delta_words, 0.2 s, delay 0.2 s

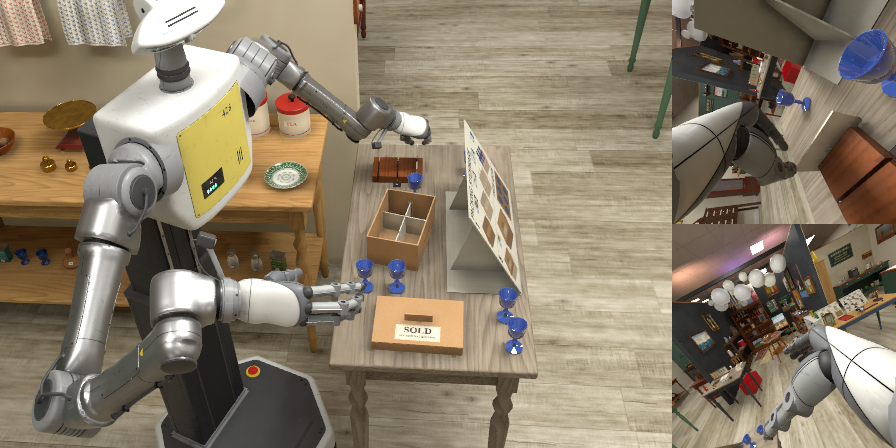R -64 828 800, 59 43 69, 79 -14 -59, 104, tips 9 -10 133, 25 112 135, 7 113 135, -11 113 131. L 177 1335 1871, 14 83 55, -99 7 15, 10, tips 15 -32 135, 16 -70 135, 7 -46 80, -11 -43 71. Base. Camera 2238, -4 66 75, 100 6 0

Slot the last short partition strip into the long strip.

R right 0 tipaway 0 L down 24 away 1 tipaway 0 close 6t501494500i500503501m500500500r500500499 B500500500
